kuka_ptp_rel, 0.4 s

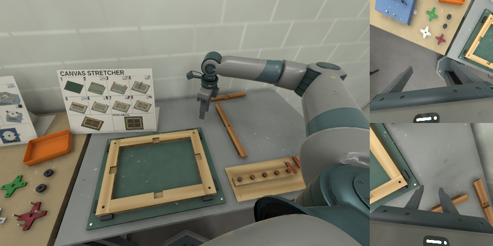R joints 83 58 -85 106 83 -88 9, 589 -356 64, 6 -1 -100, 63 -77 4, 50. L joints 119 83 -81 130 -60 115 -109, 340 433 302, 0 -1 -100, 28 -96 0, 128. Torso joints 697. Base. Head -25 46. Camera 127 -34 565, 63 -29 -72, -42 -91 0

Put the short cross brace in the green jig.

R: PTP_REL {A1 -0.09, A2 1.66, A3 0.61, A4 -13.03, A5 -1.38, A6 3.54, A7 -29.88}
R: GRIP(48.8)
